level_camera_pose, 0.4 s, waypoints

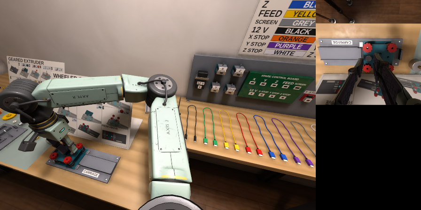R -340 431 249, 0 100 0, -97 0 25, 24. Base. Camera 523, 0 65 76, 100 0 0
R415608312500600500403500525024 B500500500

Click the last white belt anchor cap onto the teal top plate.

R418586326500600500403500525029
